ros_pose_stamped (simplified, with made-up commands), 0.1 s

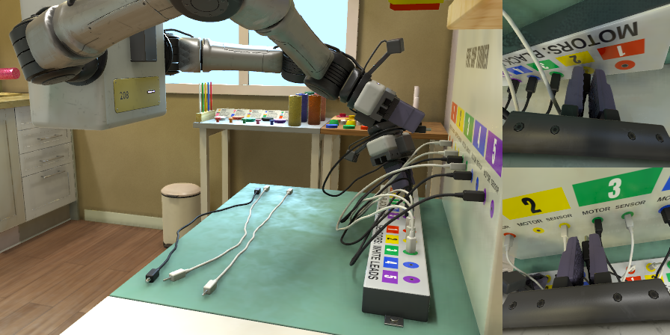R 682 -83 220, 89 -3 -45, -3 -100 0, 11. L 679 65 67, 37 -27 -89, 59 80 0, 11. Base. Camera 628 -980 323, -26 94 -22, 96 27 1
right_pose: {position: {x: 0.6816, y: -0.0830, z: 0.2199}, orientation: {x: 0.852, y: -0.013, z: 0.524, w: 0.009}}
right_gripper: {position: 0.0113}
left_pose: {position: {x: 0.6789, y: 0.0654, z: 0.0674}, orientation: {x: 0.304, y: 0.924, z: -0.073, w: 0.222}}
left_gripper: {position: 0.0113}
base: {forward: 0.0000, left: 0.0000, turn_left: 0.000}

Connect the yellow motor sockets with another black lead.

right_pose: {position: {x: 0.6812, y: -0.0834, z: 0.2199}, orientation: {x: 0.852, y: -0.013, z: 0.524, w: 0.009}}
right_gripper: {position: 0.0003}
left_pose: {position: {x: 0.6752, y: 0.0682, z: 0.0526}, orientation: {x: 0.305, y: 0.927, z: -0.067, w: 0.208}}
left_gripper: {position: 0.0001}
